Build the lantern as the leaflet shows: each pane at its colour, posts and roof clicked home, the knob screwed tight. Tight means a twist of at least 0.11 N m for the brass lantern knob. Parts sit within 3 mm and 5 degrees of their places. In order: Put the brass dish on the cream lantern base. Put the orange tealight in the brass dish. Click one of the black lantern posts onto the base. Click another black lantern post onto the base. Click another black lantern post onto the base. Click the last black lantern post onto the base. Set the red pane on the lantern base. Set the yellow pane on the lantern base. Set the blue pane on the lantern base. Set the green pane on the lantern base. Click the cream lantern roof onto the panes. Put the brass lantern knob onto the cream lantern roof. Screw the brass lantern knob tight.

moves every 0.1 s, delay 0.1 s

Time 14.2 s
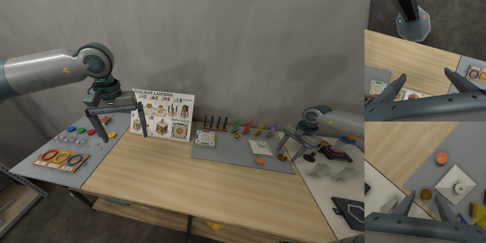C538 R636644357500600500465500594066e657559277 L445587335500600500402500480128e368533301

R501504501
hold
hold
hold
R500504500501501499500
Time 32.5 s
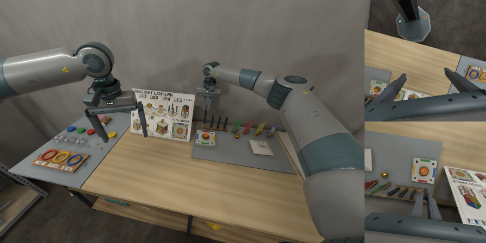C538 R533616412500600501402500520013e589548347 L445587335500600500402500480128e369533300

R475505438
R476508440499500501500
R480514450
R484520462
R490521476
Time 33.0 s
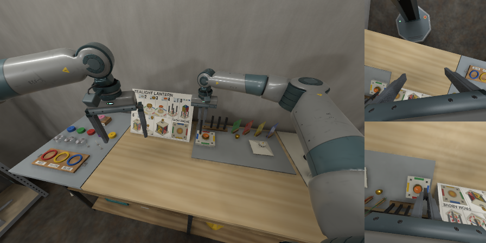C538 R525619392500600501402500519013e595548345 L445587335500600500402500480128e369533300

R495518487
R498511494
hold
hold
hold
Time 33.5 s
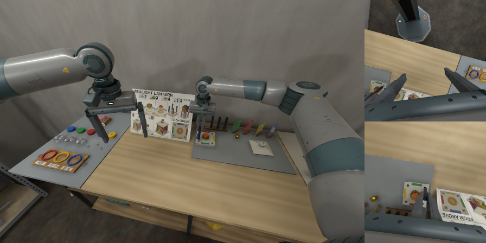C538 R523625388500600500402500519013e596552344 L445587335500600500402500480128e369533300

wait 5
R501502499
R501505498
R501507498
R500508499
R500509499
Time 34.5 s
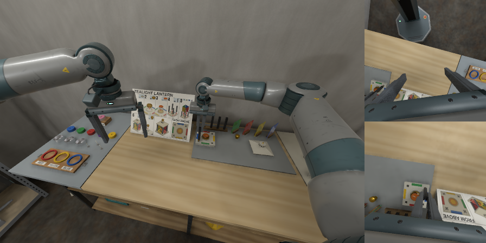C538 R523627388500600500402500519013e597553344 L445587335500600500402500480128e369533300

R499511499
R500513499
R500514499
R500514499
R500516499
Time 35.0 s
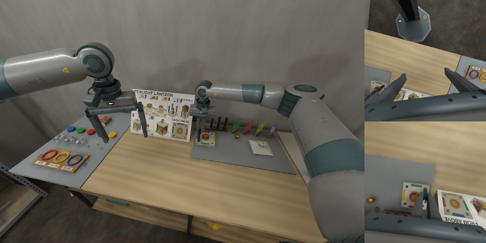C538 R523630388500600500402500519013e596555345 L445587335500600500402500480128e369533301

hold
hold
R501510499
R501505498
R501501498
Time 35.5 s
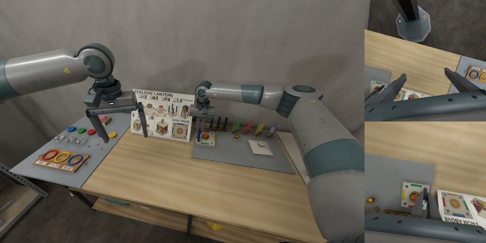C538 R523631389500600500402500519013e596555346 L445587336500600500402500480128e369533302

R501498498
R500497498
hold
hold
hold
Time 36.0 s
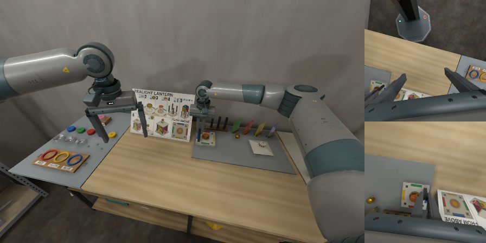C538 R523630388500600500402500519013e596554344 L445587335500600500402500480128e369533300

R500497499500500500515
hold
hold
hold
R500499499
R500495498
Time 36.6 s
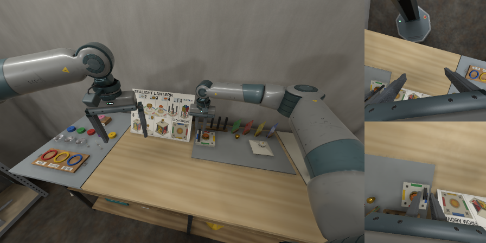C538 R523630388500600500402500519028e596554344 L445587335500600500402500480128e369533300

R500489498
R500478499e498486500
R501470501e498484500
R506467507e498484500
R512471515500500500503e498487500
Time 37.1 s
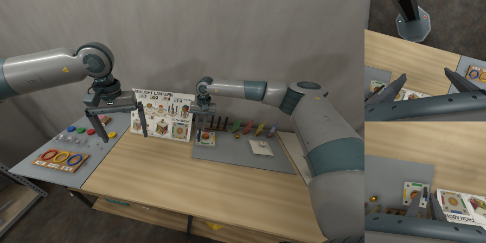C538 R523624388499600500402499519028e597551344 L445587335500600500402500480128e369533300

R522481527
R530491537
R536496546
R539499550
R540500550
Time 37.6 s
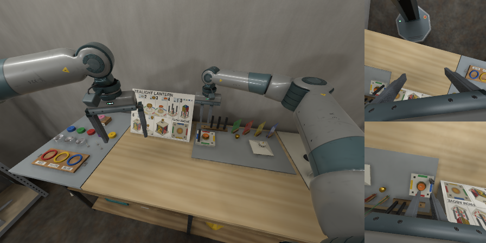C538 R532617399499600500402499519031e597548344 L445587335500600500402500480128e369533300

R539500549501501499503
R534502542
R528504535
R518507523
R511509513
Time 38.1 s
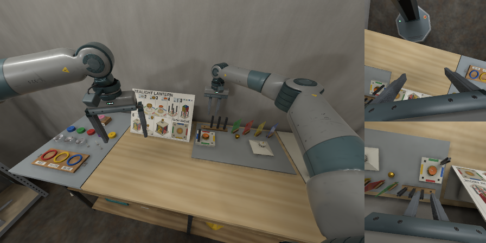C538 R546618418499600499402499520034e592550346 L445587335500600500402500480128e369533300

hold
hold
hold
hold
R499504499
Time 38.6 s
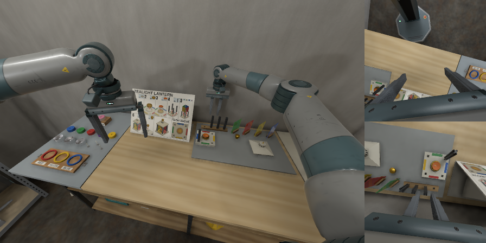C538 R549621422500600500402500520034e591551346 L445587335500600500402500480128e369533300

R499510500500499500500
R499519500
R500525500
R500525499
R500520499
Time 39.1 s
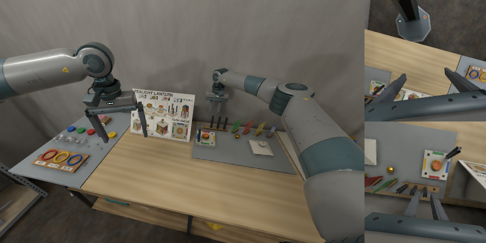C538 R549627422500600500402500519034e590554347 L445587335500600500402500480128e369533300

R500512498
hold
hold
R500500499500500500466
hold
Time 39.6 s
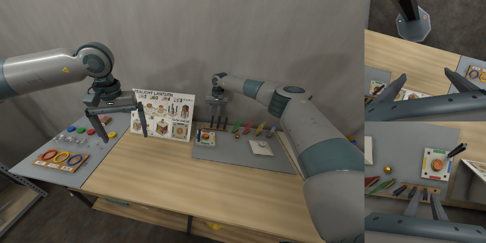C538 R549631422500600500402500519034e590557347 L445587335500600500402500480128e369533300

hold
hold
R500498498
R500494498
R500488498
R499477495
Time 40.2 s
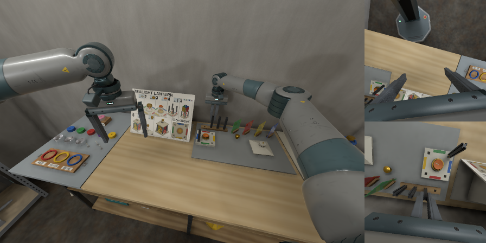C538 R549631422500600500402500519013e590557347 L445587335500600500402500480128e369533300

R498469489
R496469474
R494475458
R493482444e536489484
R491488435e537491482
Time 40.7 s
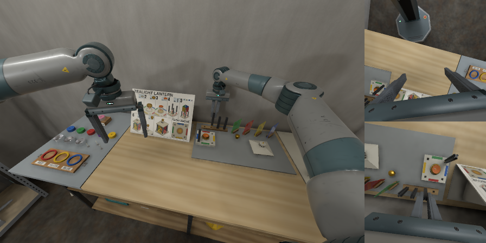C538 R548622416500600501402500519013e596552344 L445587335500600500402500480128e369533300

R490493431e533493483
R490498432
R492506441
R494513454
R496517470
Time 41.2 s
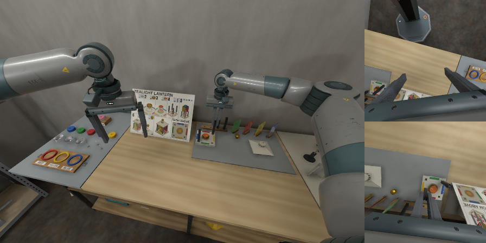C538 R544619391500600501402500519013e611549337 L445587335500600500402500480128e369533300

R497517483
R498512493
R499506497
hold
hold
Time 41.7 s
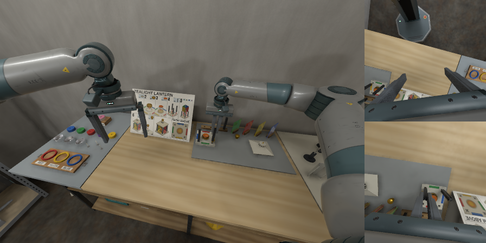C538 R543625384500600500402500519013e613552335 L445587335500600500402500480128e369533300

hold
R500502498500499499500
R500505498
R500507498
R499508499
R499509499
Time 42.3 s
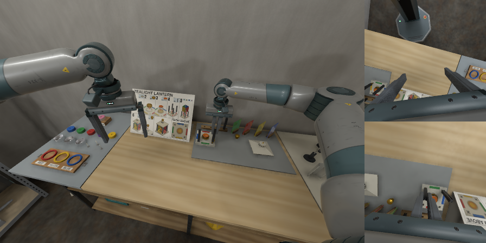C538 R544627384501600500402501519013e613552335 L445587335500600500402500480128e369533300

R499512499
R500514499
R500514499
R500513499
R500515499
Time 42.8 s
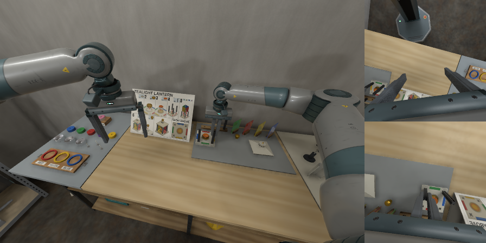C538 R543630384500600499402500518013e613554336 L445587335500600500402500480128e369533301

hold
hold
R500510498
R500505498
R500501498
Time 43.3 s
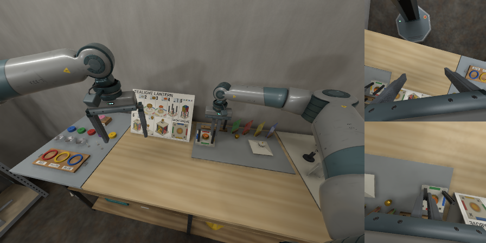C538 R543631385500600499402500518013e613555337 L445587336500600500402500480128e369533302

R500498498
R500497498
hold
hold
hold
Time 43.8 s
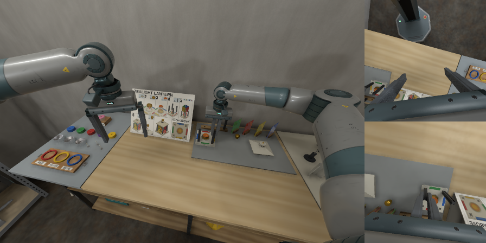C538 R543630384500600499402500519013e613554335 L445587335500600500402500480128e369533300

R500497499501500500515
hold
hold
hold
R499497499
R499492499
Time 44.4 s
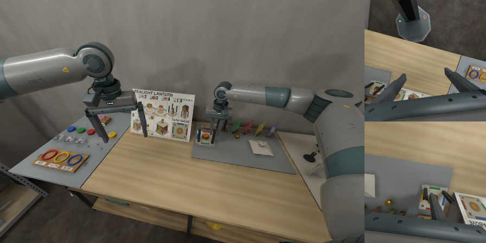C538 R544630384500600500402500519028e614554335 L445587335500600500402500480128e369533300

R500482499e496489502
R501470501
R504466508
R510470520
R516480535499500500503
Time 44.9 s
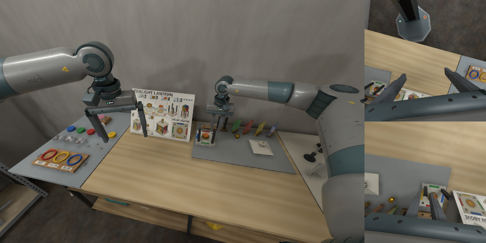C538 R544622385500600500402500518028e614550335 L445587335500600500402500480128e369533300

R523489550499501500500
R527495558
R529498562
R528500559501501499503
R524501552
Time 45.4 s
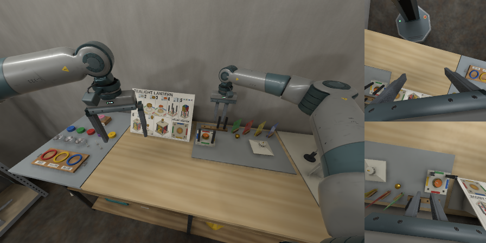C538 R552617403499600499402500519031e608549338 L445587335500600500402500480128e369533300

R518504539
R512508524
R506509512
hold
R501502501
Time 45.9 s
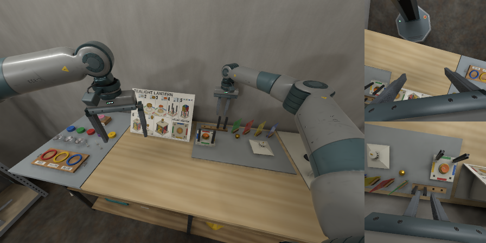C538 R560619419500600499402500520034e599551343 L445587335500600500402500480128e369533300

hold
hold
R500504499
R499510500
R499519500
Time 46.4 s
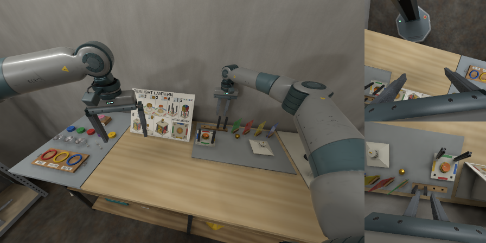C538 R560621419500600500402500520034e599551343 L445587335500600500402500480128e369533300

R499525500
R499525499
R500520499
R500512499
R500505498
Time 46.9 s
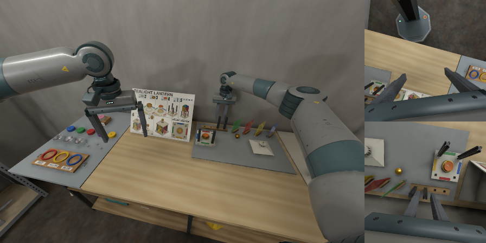C538 R560630420500600500402500520034e598555343 L445587335500600500402500480128e369533300

hold
R499499498501500500466
hold
hold
hold
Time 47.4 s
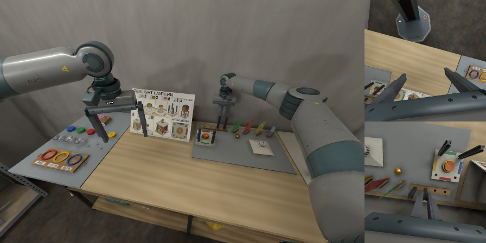C538 R560631420500600500402500520013e599556343 L445587335500600500402500480128e369533300

R500498499
R500494499
R499488499
R498479498
R495474497500500500500
R493476496500504500500e494486502
R491482496500509500500
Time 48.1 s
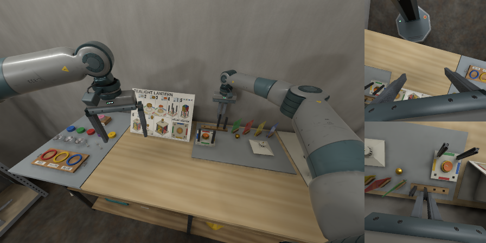C538 R559626420500600500402500520013e599554343 L445587335500600500402500480128e369533300

R489488495500516500500
R487492494500520500500
R485495493500523500500
R483496493500524500500
R482497492500525500500
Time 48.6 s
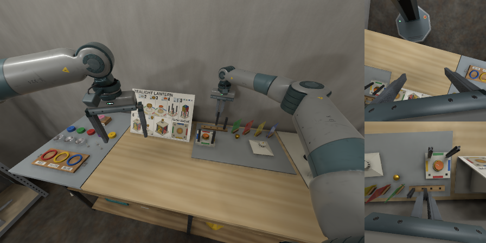C538 R555622418500600500408500539013e598551344 L445587335500600500402500480128e369533300

R481498492500525500500
R481498492500525500500
R482499492500525501500
R482499492500525501500
R482499492500525501500
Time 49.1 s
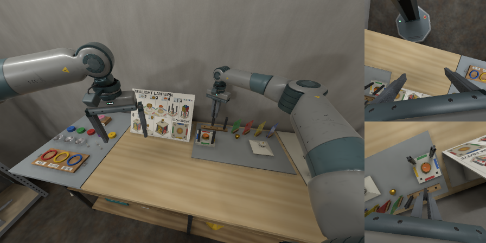C538 R547621415500600500430500571013e595550345 L445587335500600500402500480128e369533300

R481499492500525500500
R481498492500525500500
R481498492500525500500
R481498492500525500500
R481499492500525500500
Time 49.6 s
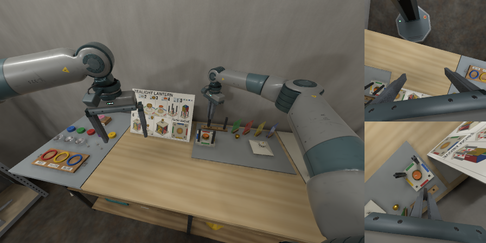C538 R541621413500600500455500589013e593550345 L445587335500600500402500480128e369533300

R481499492500525500500
R481499492500525500500
R481499493500525500500
R482499493500525500500
R483499493500525500500
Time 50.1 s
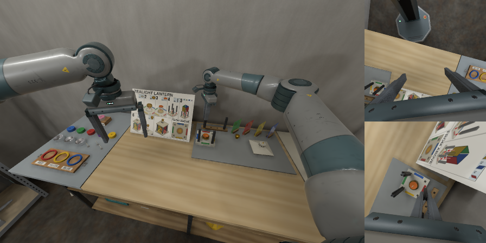C538 R533622410500600499488501599013e590550347 L445587335500600500402500480128e369533300

R486501493500522500500e490498503
R488504494501518500500
R491508495501512500500
R494510496
R497508498
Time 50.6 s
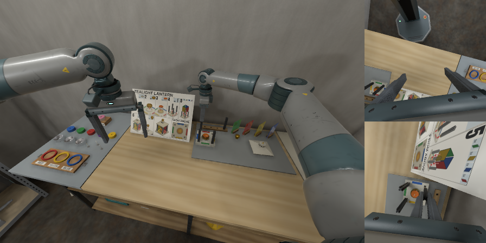C538 R528623409500600500517500599013e588550347 L445587335500600500402500480128e369533300

hold
hold
hold
hold
R500502499
R500505499499500500500
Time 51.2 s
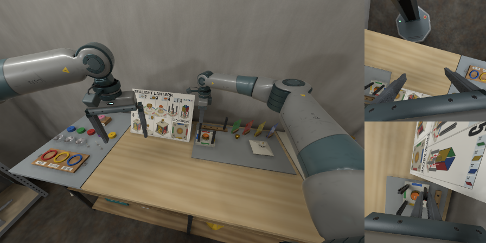C538 R527625408500600500519500598013e587551348 L445587335500600500402500480128e369533300

R500508499
R500508499
R500510498
R500512498
R500513498
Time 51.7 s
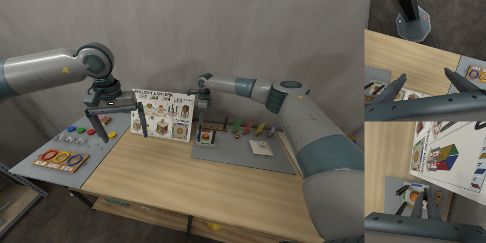C538 R527629408500600499519501598013e587552348 L445587335500600500402500480128e369533300

R500513499
R500513499
R500515499
hold
hold
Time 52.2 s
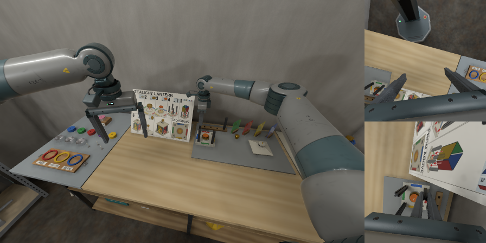C538 R527631410500600500519500598013e586554349 L445587335500600500402500480128e369533301

R500510499
R500505499
R500501498
R500498498
R500497498
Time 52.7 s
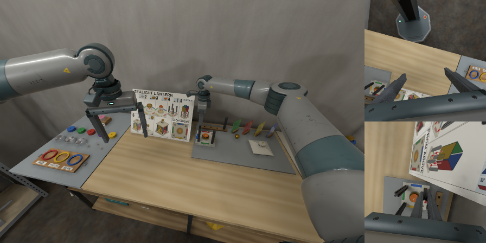C538 R527630409500600500519500598013e586554349 L445587336500600500402500480128e369533301

hold
hold
R500497499500500500515
hold
hold
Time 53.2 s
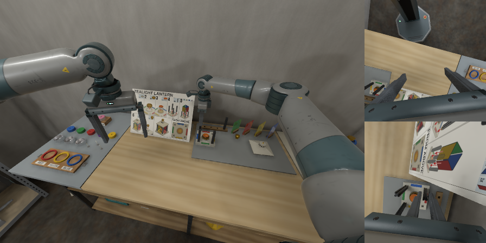C538 R527630408500600500519500598028e587553348 L445587335500600500402500480128e369533300

hold
R500498498
R500495498
R500488498
R501477499
R503468499
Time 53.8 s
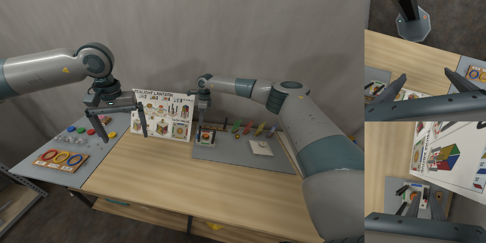C538 R527628408500600499519501598028e587553348 L445587335500600500402500480128e369533300

R511468501
R522473503500500500503
R538483506
R551491509
R561496511
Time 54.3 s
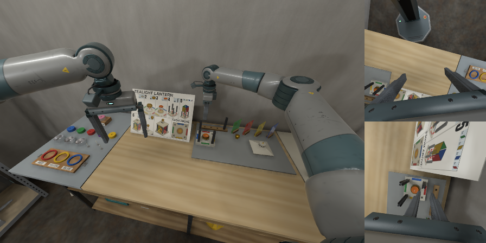C538 R535618410500600500519500598031e591548346 L445587335500600500402500480128e369533300

R565498512
R566499512
R564500511500500500503e521500490
R557501510e516501492
R547503508
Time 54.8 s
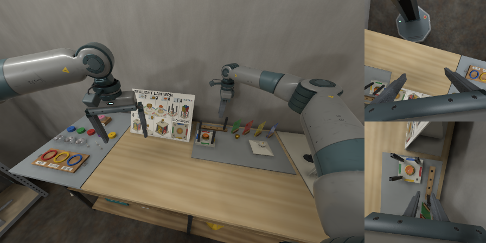C538 R560618415499600499519501598034e602549341 L445587335500600500402500480128e369533300

R531506505501501499500
R518509502
R508507500
hold
hold
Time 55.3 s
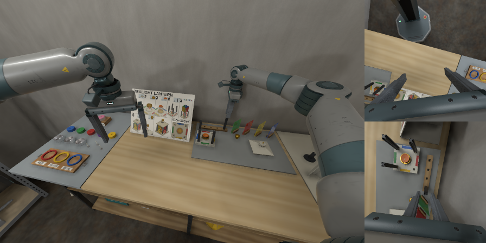C538 R571621417500600500520500598034e607550339 L445587335500600500402500480128e369533300

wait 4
R498499498
hold
hold
R499498499
hold
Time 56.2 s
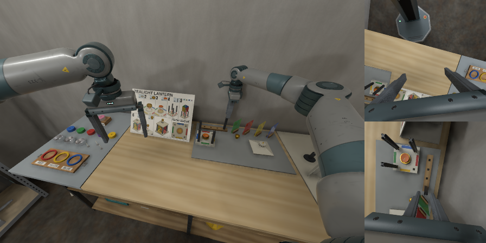C538 R571621417500600500520500598034e607550339 L445587335500600500402500480128e369533300

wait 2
R499503499500499500500
R499509500
R500518500
R500525500
R500525499
